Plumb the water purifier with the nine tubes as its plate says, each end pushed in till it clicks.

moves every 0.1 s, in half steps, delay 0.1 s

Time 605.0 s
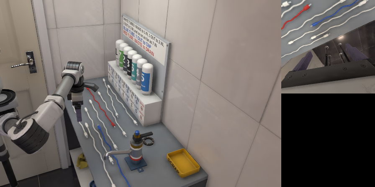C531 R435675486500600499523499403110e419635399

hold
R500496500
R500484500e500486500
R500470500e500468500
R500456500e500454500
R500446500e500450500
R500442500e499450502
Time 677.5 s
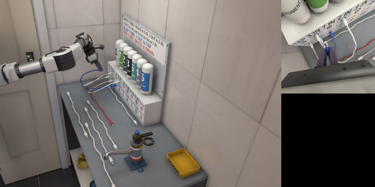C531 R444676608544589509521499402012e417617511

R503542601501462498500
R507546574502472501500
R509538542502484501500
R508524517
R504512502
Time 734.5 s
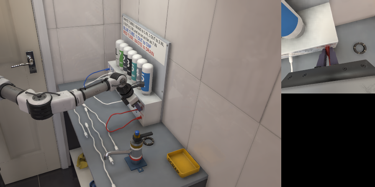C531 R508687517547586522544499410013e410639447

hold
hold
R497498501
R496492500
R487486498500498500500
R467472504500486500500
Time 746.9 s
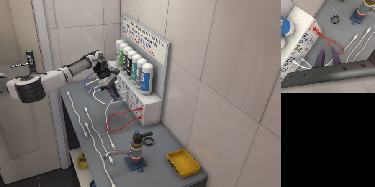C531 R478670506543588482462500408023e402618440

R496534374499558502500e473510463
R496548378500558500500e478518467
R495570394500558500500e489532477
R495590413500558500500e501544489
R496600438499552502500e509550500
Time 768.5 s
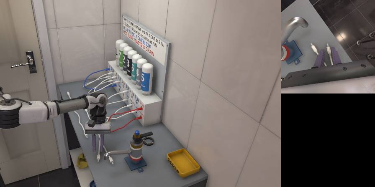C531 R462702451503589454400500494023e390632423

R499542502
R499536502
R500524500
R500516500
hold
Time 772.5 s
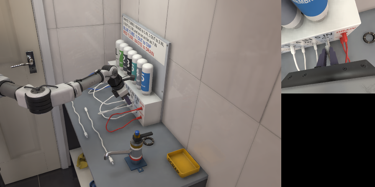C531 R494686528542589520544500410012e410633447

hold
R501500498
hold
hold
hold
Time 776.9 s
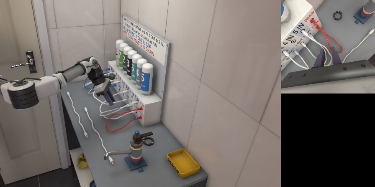C531 R468676508545588489475500403023e398619434

R410520433499562502500e473492472
R414534435499562502500e478502476
R422550441499564502500e487516481
R431570450501564503500e497536488
R449582463501558503500e506542496
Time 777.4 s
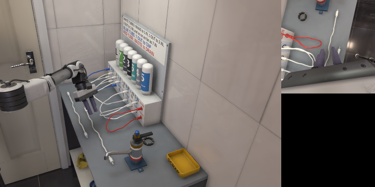C531 R448682493535588469433500426023e394619429

R466586477499548502500
R483570490500534500500
R493546497500518500500
R498522499
hold
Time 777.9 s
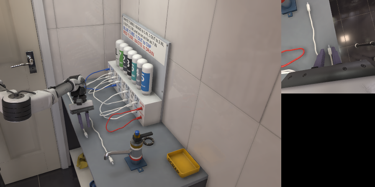C531 R440700487521589459411500455023e396629429

R500502500
hold
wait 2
R498508504
R497516507
R496530509500502500500
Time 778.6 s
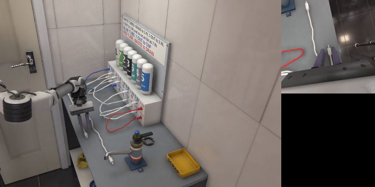C531 R440702488521589459411500455023e397631430

R496540509e512516512
R495542506e512518508
R496536503
R500526500
R502514501
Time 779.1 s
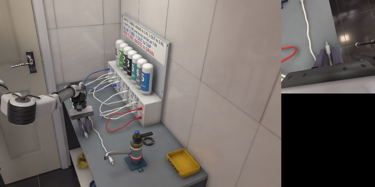C531 R439711489521589458410500456023e399635431

R500506500
hold
R500502500499500502477
hold
hold
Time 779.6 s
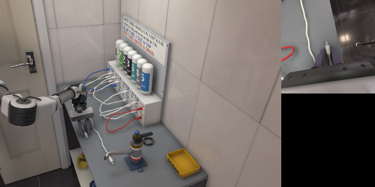C531 R439711489521588458410500456023e399636432

hold
hold
hold
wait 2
R498494499
R498482499500498500500
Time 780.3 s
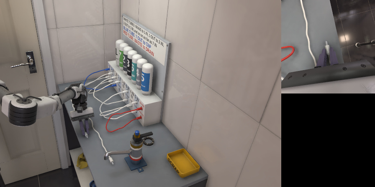C531 R439711490520588458410500456012e399636432

R502452501500488500500
R506420505500472500500e482446482
R513390510500456500500e473424478
R521372521500444500500e469418481
R534370536500438500500e476428491
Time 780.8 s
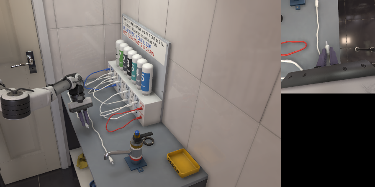C531 R441694491529588464422500437012e396626429

R548380554500438500500e492444507
R565404573500438500500e511460523
R578426588500436500500e530480539
R587456601501436498500e543500549
R591482607501436498500e549514554
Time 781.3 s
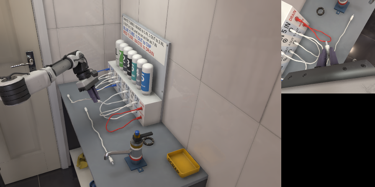C531 R456668508543589484467499406012e395613432

R593506606501436498500e553528561
R594522604501436498500e552538562
R590546600501436498500e549552561
R583566590501438498500e543558558
R564580566501448498500
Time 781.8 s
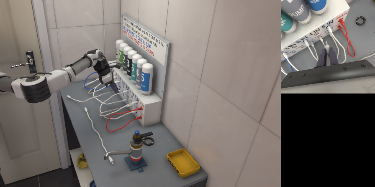C531 R480674536545589512527500404012e410623450

R543580540500460500500
R522562519500476500500
R510538507
R502516501
R500506500
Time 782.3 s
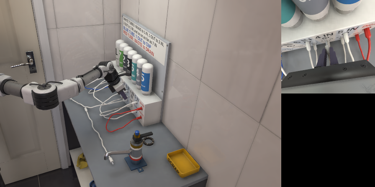C531 R487687542541589521545500410012e413633454

hold
hold
hold
R505502503
R512502503
R514502507
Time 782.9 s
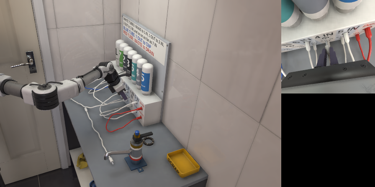C531 R487687542541589520544500410012e414633455

R516500508
R518500509
R522500510
R527504513499500497500e508496521
R531504515501500494500
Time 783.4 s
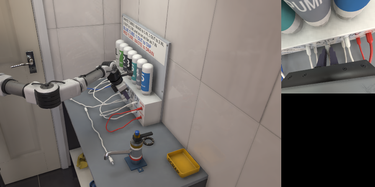C531 R490687544541589520545500410012e415634458

R531504515
R534504516
hold
hold
R519504507
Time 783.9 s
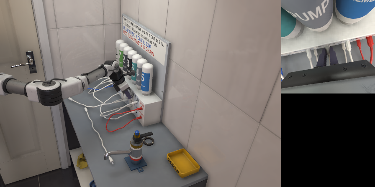C531 R492687545540590519544499410012e416633461

R512504503505500494500
R502504501504500495500
R496504498
R495502497
hold
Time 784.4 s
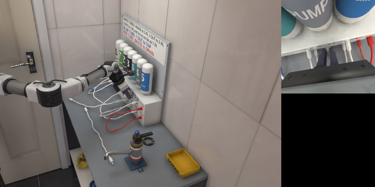C531 R492687545542589520545499411012e415633459

hold
hold
hold
R495502497499500502511
hold
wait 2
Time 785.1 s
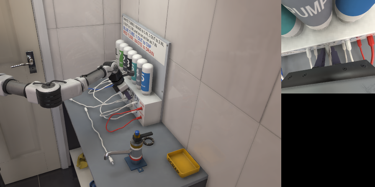C531 R492687545542589520545499411023e415634459

R498496499
R495492497
R480480500500494500500
R457466502500480500500e486480469
R431460509500464500500e480482457
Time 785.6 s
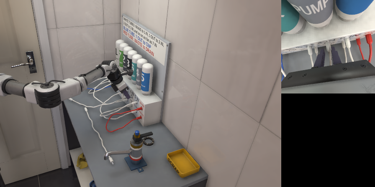C531 R487684545540589523550500413023e414632456

R410462517500450500500e478486454
R398472524500442500500e479500459
R393480529500440500500e481504465
R392488533500440500500e486512473
R391492534499438502500e491512482
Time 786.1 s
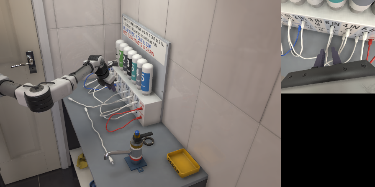C531 R463677550526589538584499445023e409631446

R390496536499438502500e494516488
R392498537501440503500e498518495
R391500539501440503500
R392504537499440502500
R392510537500438500500
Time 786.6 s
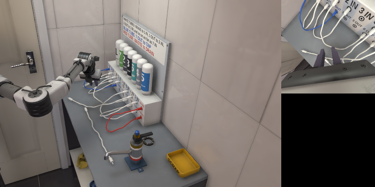C531 R438676558505589546600500490023e408634445

R392514535500440500500e514520527
R392522535500440500500e517520535
R396532533499440502500e519522540
R404548530499440502500
R414562528500440500500
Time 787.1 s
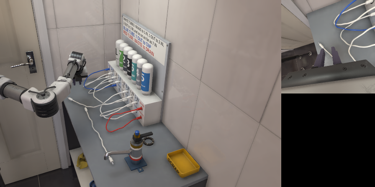C531 R411682567481589541591500542023e412640452

R432574523500446500500
R456578514500454500500e509542537
R478566505500468500500
R490544502500484500500
R497522501
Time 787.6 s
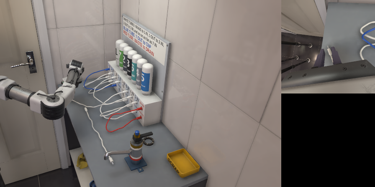C531 R398699571466589531568500574023e415650462

hold
hold
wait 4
R504508497500494500500
R507518494500488500500
R509532491500484500500
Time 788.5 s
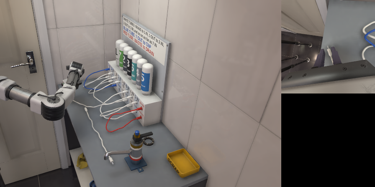C531 R398701571466589530566500575023e415652463

R509540491500484500500
R508542493500488500500e497518505
R504536497e498510504
R500526500
R500516500
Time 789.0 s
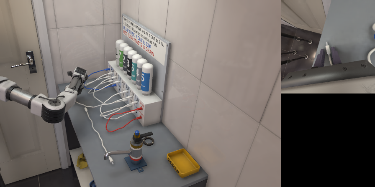C531 R400710569463589526558500581023e414656463

hold
hold
R500504500500500500477
hold
hold
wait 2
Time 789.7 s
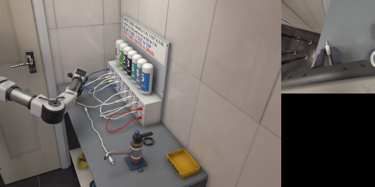C531 R400712569462589526558500582013e414657463

hold
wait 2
R502494501
R502482501500504500500
R502454501500518500500
R504428500500532500500e500464480
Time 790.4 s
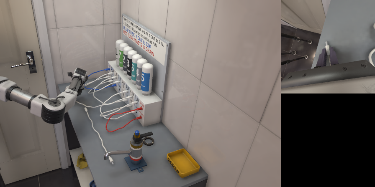C531 R400709569463589527559500580012e414656463

R510408498500546500500e498450471
R517398497500556500500e496442463
R531400490502562501500e489444457
R548410487502564501500e488442461
R573442481501564503500
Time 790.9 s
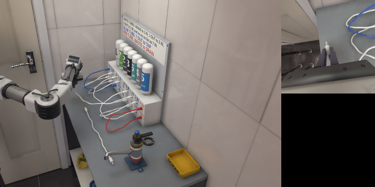C531 R406684567481589542591500541012e412642453

R594472480499562502500
R606494486500562500500
R610498492501562498500e500476496
R610502501501562498500e505474509
R610500506500562500500
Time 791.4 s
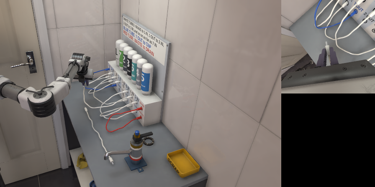C531 R429680565503589546600500493012e411637449

R608504511500564500500
R607506513500564500500
R606516515499564497500e521482550
R601530515498562499500e522488557
R591550514498562499500
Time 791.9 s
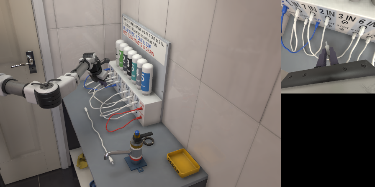C531 R457682568527589538581500442012e415633457

R578568513500562500500
R555578510501556498500
R536578508499546497500
R517558506498526499500e506520529
R507534503500510500500
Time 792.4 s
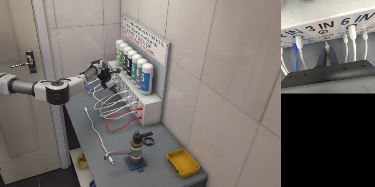C531 R472700571542588521545499411012e419639473

R503512499500502500500
hold
hold
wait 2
R503502504
R508502506
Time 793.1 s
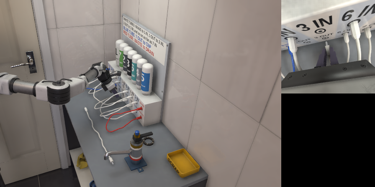C531 R473702571542588520545499410012e419640474

R514502509
R516500508
R520500509
R522500510
R525502512501500498500
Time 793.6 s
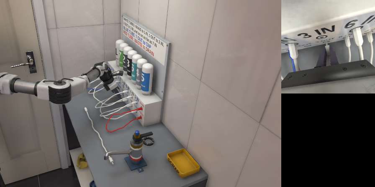C531 R476702572541589520544499410012e420640477

R529502514502500496500
R529502514503500495500
R531502515
R525502512
R523502511
